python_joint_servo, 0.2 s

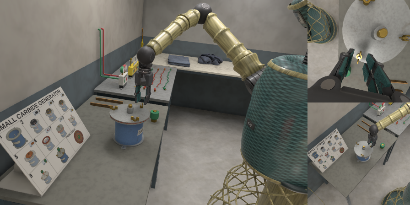R joints 141 43 33 116 -63 -63 -20, 659 -264 204, 0 -1 -100, 93 -37 0, 36. Torso joints 565. Camera 699 770 660, -9 -91 -41, -99 5 10
arm.servo_j([2.461, 0.751, 0.583, 2.019, -1.098, -1.101, -0.350])
arm.gripper.move(0.036)
torso.move(0.565)

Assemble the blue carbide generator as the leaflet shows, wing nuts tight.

arm.servo_j([2.459, 0.755, 0.581, 2.021, -1.101, -1.093, -0.356])
